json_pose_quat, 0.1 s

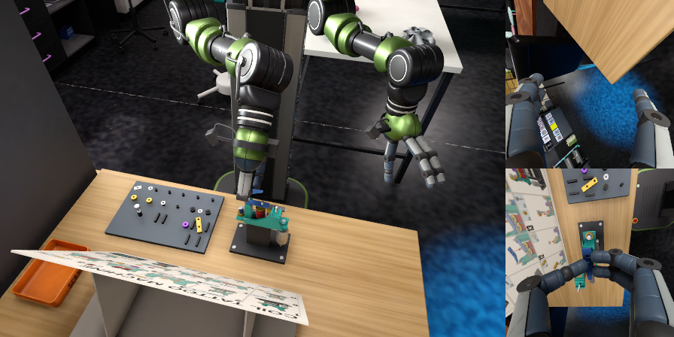R 538 78 1033, 5 -2 -100, -100 4 -5, 3, tips 0 -11 130, 12 10 131, -12 10 131. L 413 404 1009, 61 33 -72, -63 -34 -69, 126, tips 0 75 145, 12 -74 147, -12 -74 147. Base. Camera 952 165 1533, -68 -13 -72, -20 98 1
{"right": {"position": [0.538, 0.078, 1.033], "rotation": [0.011, -0.694, 0.720, -0.025], "gripper": 0.003, "thumb": [0.000, -0.011, 0.130], "index": [0.012, 0.010, 0.131], "middle": [-0.012, 0.010, 0.131]}, "left": {"position": [0.413, 0.404, 1.009], "rotation": [0.323, -0.797, 0.474, -0.190], "gripper": 0.126, "thumb": [0.000, 0.075, 0.145], "index": [0.012, -0.074, 0.147], "middle": [-0.012, -0.074, 0.147]}, "base": [0.000, 0.000, 0.000]}

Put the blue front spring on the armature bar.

{"right": {"position": [0.540, 0.111, 1.037], "rotation": [0.010, -0.693, 0.720, -0.023], "gripper": 0.000, "thumb": [0.000, -0.007, 0.127], "index": [0.012, 0.007, 0.129], "middle": [-0.012, 0.007, 0.129]}, "left": {"position": [0.413, 0.404, 1.008]}}
